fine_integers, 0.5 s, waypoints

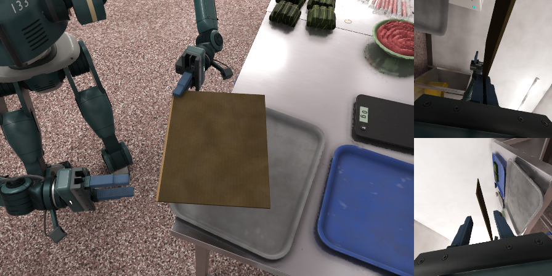R 592 145 192, 31 95 0, -1 0 -100, 45. L 404 337 195, 69 -73 1, -1 0 100, 3. Camera 943 154 833, -51 25 -83, 42 91 2
59166,14507,19244,-15562,2517,-2373,4469,40434,33740,19546,14815,5799,6011,317

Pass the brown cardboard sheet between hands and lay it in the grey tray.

61245,20900,19228,-15562,2498,-2421,4469,40517,33667,19659,14776,5689,5979,0
